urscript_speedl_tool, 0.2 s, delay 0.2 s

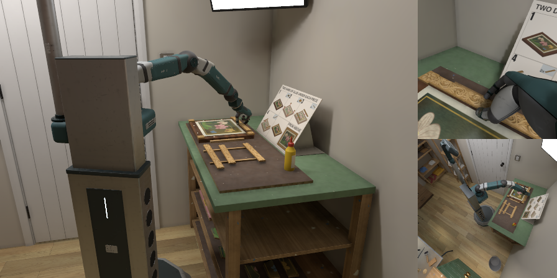R 182 511 1779, -18 90 40, 97 10 22, 13, tips 16 27 124, 16 67 125, 6 45 63. Base. Camera 562, 0 32 95, 100 1 0

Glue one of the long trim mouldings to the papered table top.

speedl(in_tool([0.000, 0.000, 0.000, 0.00, 0.00, 0.00]), a=5)
rq_move(255)
set_thumb([-0.001, -0.035, 0.010])
set_index([-0.004, 0.039, 0.010])
set_middle([0.000, 0.000, 0.000])
set_base([0.000, 0.000, 0.00])
